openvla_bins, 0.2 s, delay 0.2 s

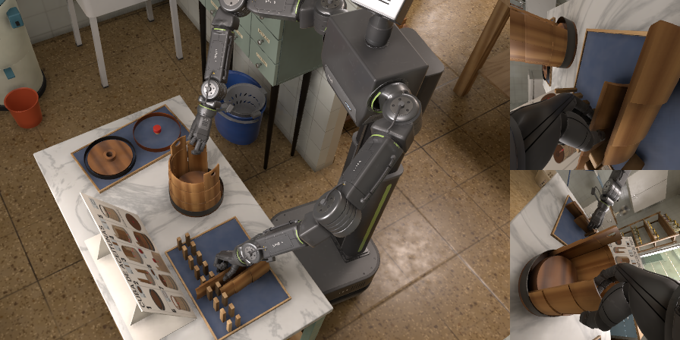R -199 -81 1841, -44 57 69, 0 78 -63, 37, tips 12 15 105, 20 64 106, 5 64 105, -9 34 52, -19 34 46. L -96 327 1691, -36 87 34, 52 50 -69, 4, tips 13 -32 104, 19 -49 106, 5 -48 105, -9 -34 52, -18 -33 48. Base. Camera 1637, 6 -58 -82

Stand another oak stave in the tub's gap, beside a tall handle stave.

137 123 95 132 131 119 121 128 128 128 128 128 128 128 128 128 128 128 128 128 128 128 131 104 103 127 124 131 0 128 128 128 128 128 128 128 128 128 128 128 128 128 128 128 128 128 128
